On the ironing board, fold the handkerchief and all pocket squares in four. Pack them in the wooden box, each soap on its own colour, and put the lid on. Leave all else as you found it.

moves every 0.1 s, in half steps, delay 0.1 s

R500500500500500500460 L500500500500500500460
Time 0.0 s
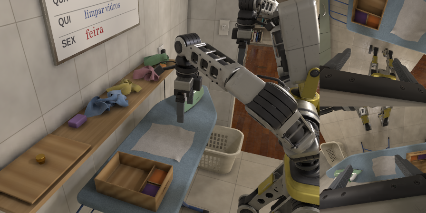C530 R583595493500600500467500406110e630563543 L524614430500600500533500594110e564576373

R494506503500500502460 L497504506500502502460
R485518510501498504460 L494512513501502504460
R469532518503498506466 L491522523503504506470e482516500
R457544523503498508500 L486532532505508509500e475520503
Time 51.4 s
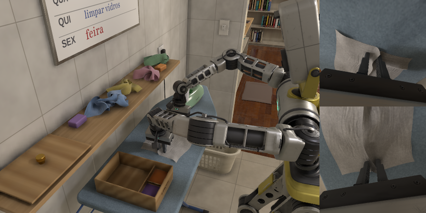C530 R523696523491597477408500539018e590616558 L504696483509597523408500539018e535620412

R502512500500500498497
L498512500498500500497
R500510500500500498497
L498512500500500498497
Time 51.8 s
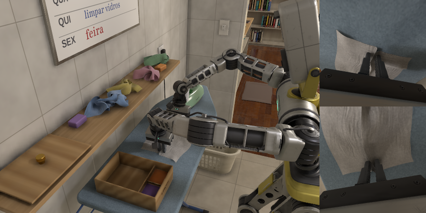C530 R522696523490597477408500539013e591616558 L504696482509597523408500539014e535620412

R502512500500500498497
L500512498500500500497
R502512500500500500497
L502512498498500500497
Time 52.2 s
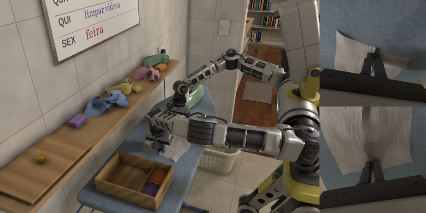C530 R522696523490597478408500539009e590616558 L504696483509597523408500539009e535620412

hold
hold
R502510500
L502514498
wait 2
R502512500 L503512496
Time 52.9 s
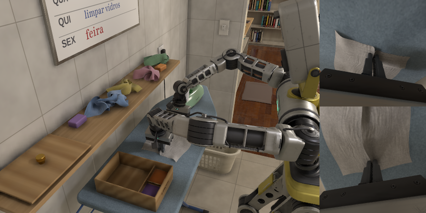C530 R522696523490597478408499539003e591616558 L504696483509597523408499538005e535620412

hold
hold
hold
hold
R502510500 L502514498
hold
hold
L503512496
R502512500
hold
hold
R502510500 L502514498
hold
hold
R502512500 L503512496
hold
hold
R502510500
hold
hold
hold
R502512500
hold
hold
R502510500
L502514498
hold
L502512498
R502512500
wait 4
R502506500 L502506498
R502498500 L502500498
R502488500500500500500 L502488498500500500500
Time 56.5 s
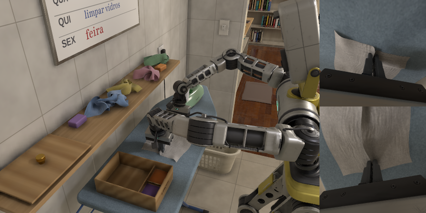C530 R522696523490597478408499539003e591616558 L504696483509597523408499538003e535620412

R500476500501500504500 L500476498501500504495
R498468500503500506500 L498468500501500506500
R496466501503500506500 L498466502501500506500
R494468503503498506500 L498466502503502506500
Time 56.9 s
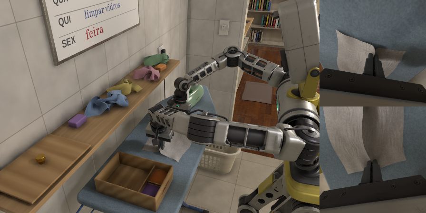C530 R522691523487597479408496539003e592613559 L504691482506597523408497538002e535617410

R496468501503498506500 L496466501503502508500
R496468501503500508500 L496468503503500508500
R494468503505500511500 L496468503505500511500
R492468503505500511500 L494468503504500513500
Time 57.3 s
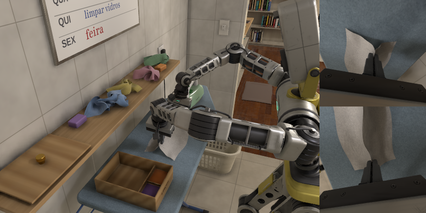C530 R521684523481597482408490538003e594609560 L503684483500597526408490539002e536612408

R490468503504500513500 L490468503504500513500
R487468504506500515500 L487468506506500513500
R487468506506500515500 L487468506508500515500
R485470506506500515500 L485470506508500515500
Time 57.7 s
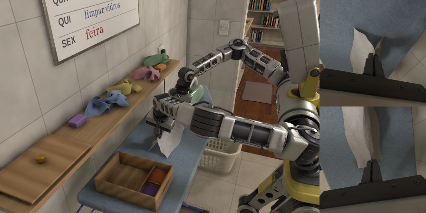C530 R519676524472595486410479537003e597605560 L501676484491595530410479538002e537607405

R487472504506500515500 L485472504506500515500
R489478505504500513500e508480497 L489478505504500513500
R492486503503500508500 L494486503503500508500e506484499
R496494501501500504500 L496494501501500504500
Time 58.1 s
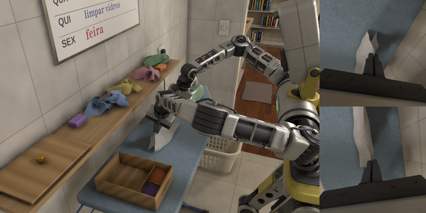C530 R516671525462592490412468536003e599601561 L498671485481592534413468537002e538603403

L498498502
hold
hold
hold
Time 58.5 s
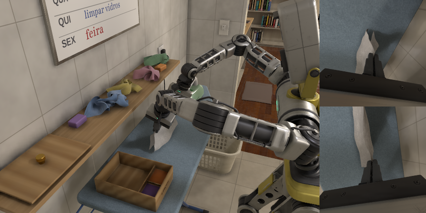C530 R516670525461592490413467536003e600600560 L498670485480592535413467537002e538602403

hold
hold
hold
hold
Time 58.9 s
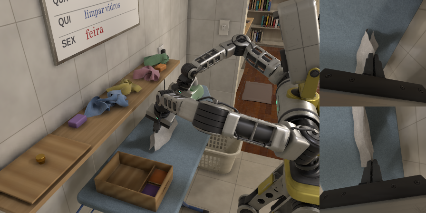C530 R516670525461592490413467536003e600600560 L498670485480592535413467537002e538602403

hold
hold
hold
hold
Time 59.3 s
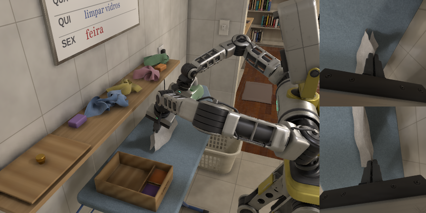C530 R516670525461592490413467536003e600600560 L498670485480592535413467537002e538602403

hold
hold
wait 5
R498492500502500502500 L498492502502500502500
R494484501501500504500 L496482501501500504500
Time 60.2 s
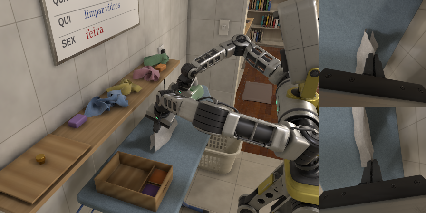C530 R516670525461592490413467536003e600600560 L498670485480592535413467537002e538602403

R494478501503500506500 L494478501501500506500
R498480502503502508500 L498480502503500508500
R508490497503502508500 L508490497505500509500
R521500493503500508500 L521500491505500511500
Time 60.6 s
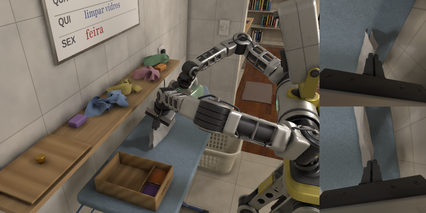C530 R515666526457590492415462536003e601598560 L497666486476590536415463536002e539600402

R530504488505500511500e520496515 L528506488505500511500
R532506486505500511500e522504519 L532506488503500508500
R530510488503500508500e518504516 L532508488503500508500
R528510488503500508500e516508516 L530512488503500508500e507492481
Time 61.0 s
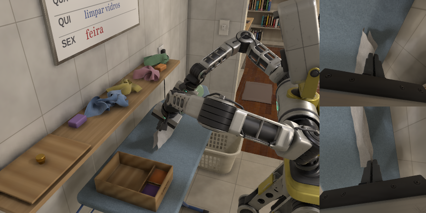C530 R521667523451587495418455535003e605597563 L502667483469587539418455535002e541596397

R528512490505500509500e514514518 L528512490505500509500e501506478
R528514490505500509500 L528514490505500509500e497514475
R526514489503500508500 L526514489503500508500e495520475
R526514489503500508500 L526514489503500508500e496516481
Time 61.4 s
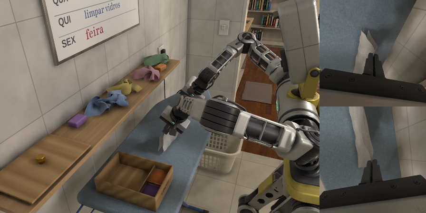C530 R527670521445583497421449533003e608599566 L509670481464583542421449534002e542596392

R525516491503500508500 L526514489503500508500
R525516491503500508500 L526516489503500508500
R526516489503500508500 L523518491503500508500
R526518489503500508500 L524518489503500508500
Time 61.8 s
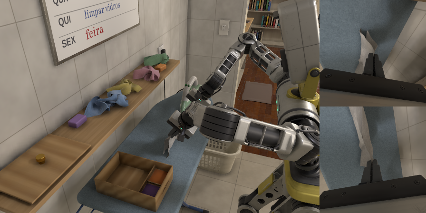C530 R532673519439579499425443532003e610600568 L514673478458580544424443532002e541598389

R525520491503500506500 L524518489503500508500
R523520491503500506500 L523520491503500508500
R521522491503500506500 L521520493503500506500
R519522490503500506500e495530507 L521522493503500506500
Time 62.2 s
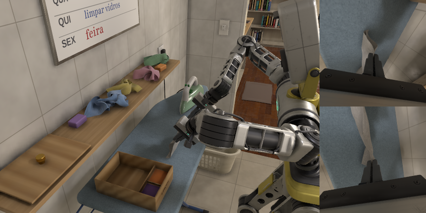C530 R537676517435576501428438531003e610604570 L519676476454576545428438531002e540602387

R519524492503500506500e496544512 L519524492503500506500
R519524492503500506500 L519526492503500506500
R519526492503500506500 L517526492503500506500
R517526492503500506500 L517526492503500506500
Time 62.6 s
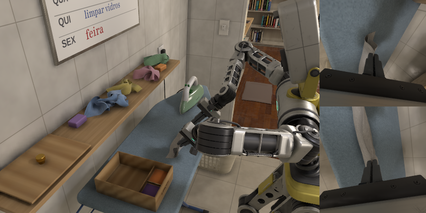C530 R542682514431572503431433529003e609612572 L524682474450572548431433529002e538608386

R517528494503500506500 L517528492501500506500e493548493
R517528494501500506500 L517528492501500506500
R515526494501500504500e497536504 L515526494501500504500
R513524496501500504500e500542502 L513524496501500504500
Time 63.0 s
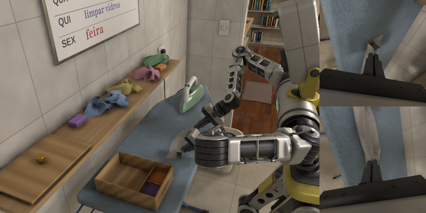C530 R546688513428569504435430528003e607619572 L528688473447569549435430528002e537617385

R508520497e502534502 L508520497
R506514497e500520500 L506514497502500502500
R504506499502500500500e496506497
hold
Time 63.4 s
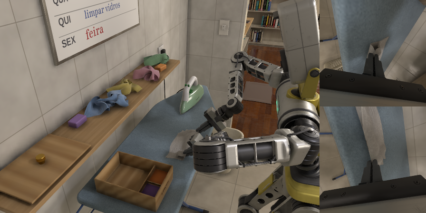C530 R548692512426567505436428527003e607625572 L530692472445567550436428527002e536622385

L500500500
hold
R498500500500500500517 L500500500500500500518
hold
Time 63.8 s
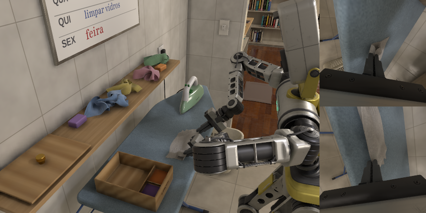C530 R548692512426567505436428527003e607625572 L530692472445567550436428527003e536622385

R500500500
hold
hold
R506494499 L504494497
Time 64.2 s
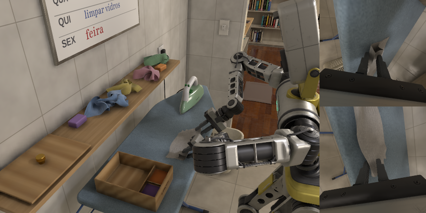C530 R548692512426567505436428527020e607625572 L530692472445567550436428527020e536622385

R514488500 L511488491
R518484500 L514484488
R516484500 L512484487
R516484498 L511484489
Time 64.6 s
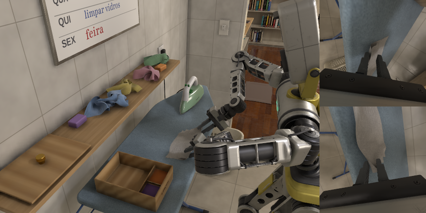C530 R551690512426567505436428527020e608624573 L532690470445567550436428527020e537621383

R516486498 L511486489
R510492499
L502498498
hold
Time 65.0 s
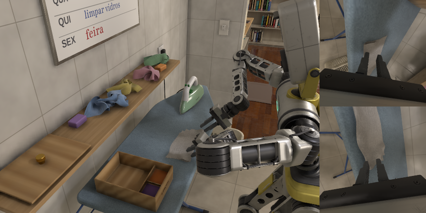C530 R553687511426567505436428527020e610623574 L534687468445567550436428527020e538619381

hold
R501496504503496496538 L502496502494504499538
R505492509505492491500 L502492502488508496500
R510486513508488483500 L503486504483512494500
R514482516509486477500 L505482505477514491500
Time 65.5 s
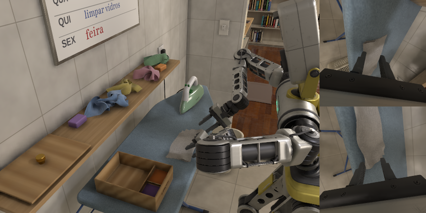C530 R554687512428569505434429524040e612621574 L534687468446569549437429530034e538617382

R518478518511482475500e530444504 L505480505473518490500e509432523
R517476520513480476500e532444502 L507480505473520490500e513432526
R517474520513480476500e534462504 L507480505473520492500
R520474519511480475500e533478506 L507482507473522492500
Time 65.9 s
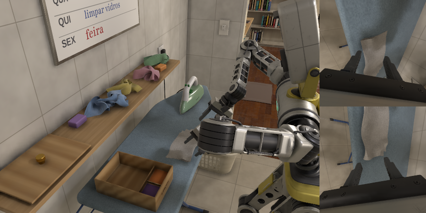C530 R557682516441581502420441508058e618610575 L535682469458581540438442552058e540603386

R519474521513478476500e527480506 L505484509475522493500
R519474521513476478500 L505488509477520493500
R518474518513476481500 L505492509478522495500
R518474518512476483500 L507496511480522495500
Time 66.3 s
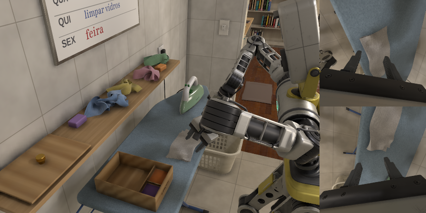C530 R562676521456590502411456490058e625605577 L537679471467590530445456571058e542594393

R518472518512476485500 L505498511480522497500
R518472518512474487500 L505500511482524498500
R518472518512474487500 L504502513484524498500
R518472518510474487500 L502504512484524496500
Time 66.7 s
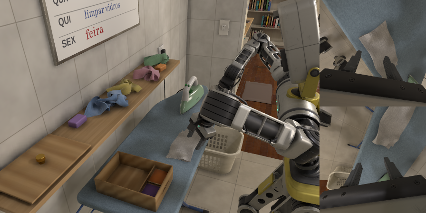C530 R566670525466594503410468469058e630602577 L538678473474594521458469585058e543592399

R518470518508472487500 L502504514484524496500
R520470519508470487500 L502504516486526496500
R520472519508470487500 L502504516486526496500
R518472516508470487500e518490500 L502506516487526494500
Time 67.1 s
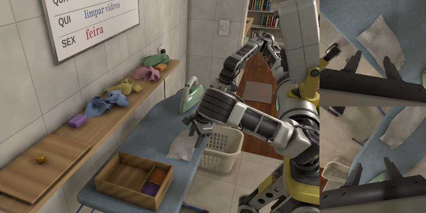C530 R570663529475597502416479449058e635602578 L538679476480597515475480595058e542593404

R520470517508470489500 L500508518489526494500
R520470517506470489500 L499508520489526494500
R520470517504468488500 L501510520489526494500
R520470517504468488500 L501512520491526495500
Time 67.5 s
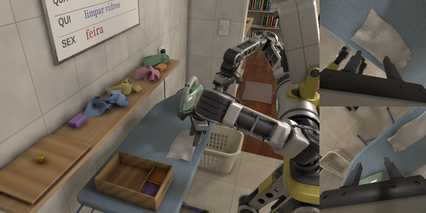C530 R574657532483598502429489431058e639601578 L539680480486599509493490599058e541597410

R520470517504468488500 L499514522491526493500
R520470515504466488500 L499514522491528493500e498518532
R520470515504464488500 L499518524493528493500
R522470515501466490500 L497520524495528493500
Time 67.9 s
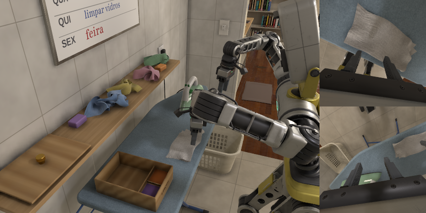C530 R579650536491600501448496415058e641601578 L539683485493600503513498599058e540601417

R520472515499468490500 L499522524495526493500
R519474513499470492500e513490496 L499520522497524494500
R515480510501476494500 L498516518499520496500
R509486505501482496500 L498512512499514496500
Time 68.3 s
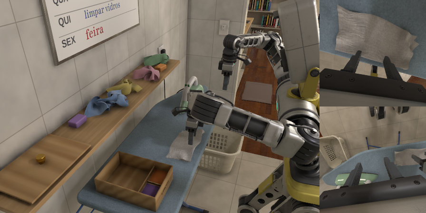C530 R583644539498600499470499405058e644601578 L539688490498600500533500595058e539607423

R504492503
L500502502
hold
hold
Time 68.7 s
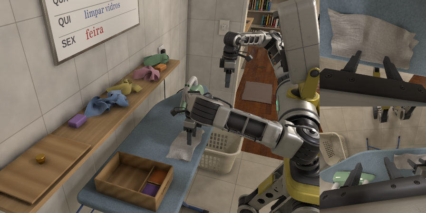C530 R584642540500600499478499402058e645601578 L538689492500600500539500592058e539609424

L500512500500500502504
L502522498
L504528499
L502526498502500500500
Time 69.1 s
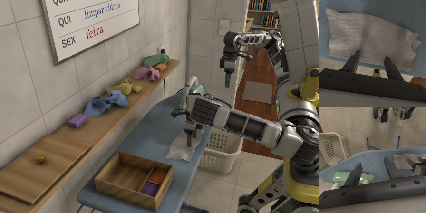C530 R584642540500600500478500402058e644600578 L539692492499600499539501592062e539610425

L502516500
hold
L500500500
hold
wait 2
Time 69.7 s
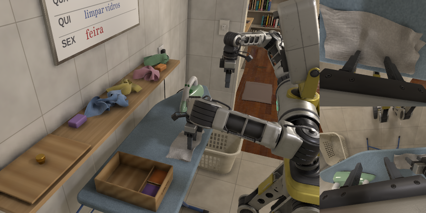C530 R584642539500600500478500402058e644600578 L539695492499600500539500592062e539612425

L500502500
L500504500
L500506500
L500506500
L500506500
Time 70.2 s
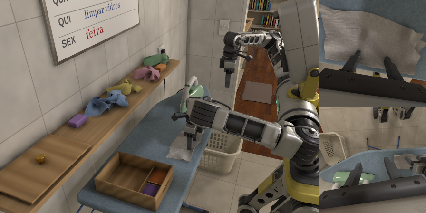C530 R584642539500600500478500402058e644600578 L539696492499600500539500592062e539613425

L500508500
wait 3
L502508500
hold
hold
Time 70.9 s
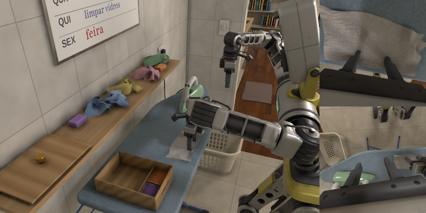C530 R585642539500600500478500402058e644600578 L539697492499600500539501592062e539613426

hold
L500506498500500498497
hold
R500500500 L500506500502500500497
L502508500
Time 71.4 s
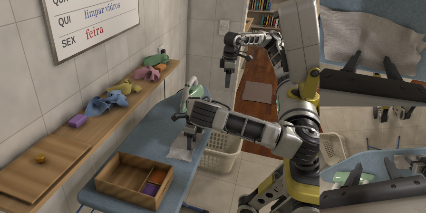C530 R584642539500600500478500402058e644601578 L539697492499600500539500592057e539613426

L500508498500500500497
hold
L500508498498500498497
hold
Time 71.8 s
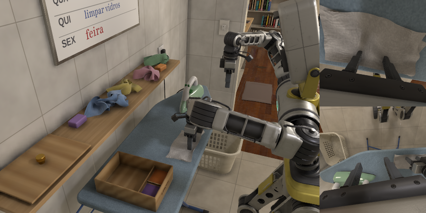C530 R585642539500600500478500402058e645601578 L539697492499600500539500592054e539613425

L500508498500500500497
hold
L500508498500500500497
hold
